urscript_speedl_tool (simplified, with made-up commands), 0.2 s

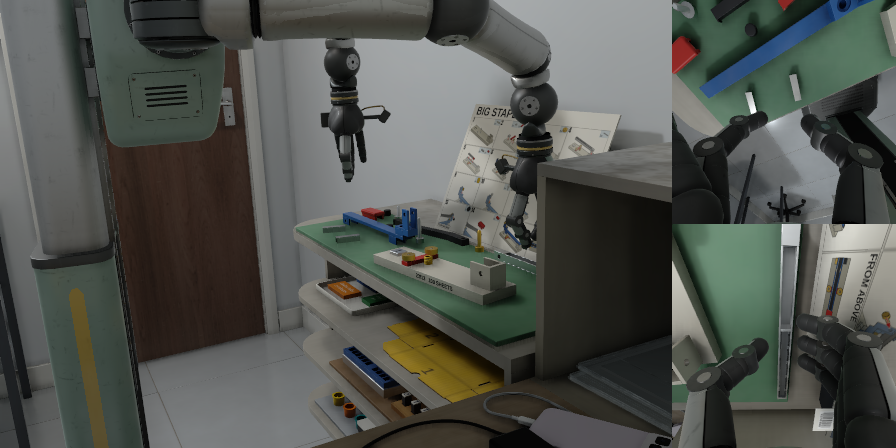R 332 343 1143, 3 100 2, 85 -3 52, 28, tips 0 -25 144, 23 21 146, 0 21 146, -23 21 146. L 12 262 1453, 1 100 0, -12 0 -99, 32, tips 0 26 144, 23 -103 129, 0 -24 146, -23 -102 129. Base. Camera 1203, -2 25 97, 100 6 0

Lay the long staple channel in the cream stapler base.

right: speedl(in_tool([0.009, 0.027, 0.061, -0.01, 0.00, 0.44]), a=5)
right: rq_move(199)
right: set_thumb([0.000, 0.008, -0.002])
right: set_index([0.000, 0.000, 0.000])
right: set_middle([0.000, 0.000, 0.000])
right: set_ring([0.000, 0.000, 0.000])
left: speedl(in_tool([0.000, 0.000, 0.000, 0.00, 0.00, 0.00]), a=5)
left: rq_move(190)
left: set_thumb([0.000, 0.000, 0.000])
left: set_index([0.000, 0.000, 0.000])
left: set_middle([0.000, 0.000, 0.000])
left: set_ring([0.000, 0.000, 0.000])
set_base([0.000, 0.000, 0.00])
